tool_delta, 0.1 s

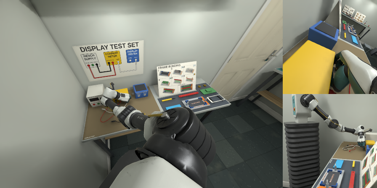R -142 686 582, 1 97 23, 98 -6 17, 2, tips 14 35 105, 18 59 108, 6 45 63, -10 44 56, -22 42 51. Base. Head -55 46. Camera 707, 0 72 70, 100 0 0

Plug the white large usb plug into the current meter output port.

R508496498500500504498t507520488i504479486m500500500r500500500l500500500 B500500500
